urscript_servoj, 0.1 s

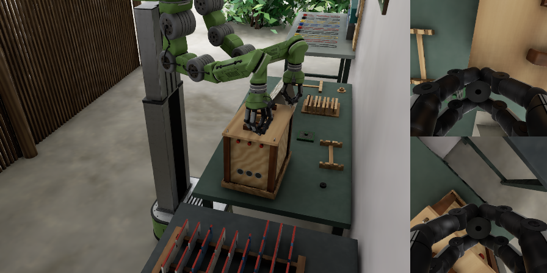R joints 27 -14 94 35 123 137 -128, 478 -425 382, 7 -14 -99, -68 -73 5, 0, tips 19 -7 146, 18 8 146, -18 7 146, -18 -7 146. L joints -27 29 24 64 110 160 142, 551 -44 331, 0 0 -100, -100 -10 0, 0, tips 19 8 146, 18 -6 147, -18 -8 146, -18 6 147. Torso joints 829. Base. Camera 691 -1559 1085, -30 79 -54, 94 33 -4
servoj([0.4710, -0.2481, 1.6347, 0.6170, 2.1472, 2.3900, -2.2259]) # right
rq_move(255) # right
set_thumb([0.019, -0.007, 0.146]) # right
set_index([0.018, 0.008, 0.146]) # right
set_middle([-0.018, 0.007, 0.146]) # right
set_ring([-0.018, -0.007, 0.146]) # right
servoj([-0.4741, 0.5059, 0.4218, 1.1171, 1.9139, 2.7884, 2.4856]) # left
rq_move(255) # left
set_thumb([0.019, 0.008, 0.146]) # left
set_index([0.018, -0.006, 0.147]) # left
set_middle([-0.018, -0.008, 0.146]) # left
set_ring([-0.018, 0.006, 0.147]) # left
set_torso([0.829])
set_base([0.000, 0.000, 0.0000])

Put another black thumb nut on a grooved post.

servoj([0.3806, -0.1299, 1.6078, 0.4533, 2.1983, 2.3964, -2.5015]) # right
rq_move(254) # right
set_thumb([0.019, -0.005, 0.145]) # right
set_index([0.018, 0.003, 0.144]) # right
set_middle([-0.018, 0.003, 0.144]) # right
set_ring([-0.018, -0.003, 0.144]) # right
servoj([-0.4736, 0.5042, 0.4229, 1.1190, 1.9159, 2.7876, 2.4840]) # left
set_thumb([0.018, 0.005, 0.145]) # left
set_index([0.018, 0.000, 0.144]) # left
set_middle([-0.018, -0.003, 0.144]) # left
set_ring([-0.018, -0.001, 0.144]) # left
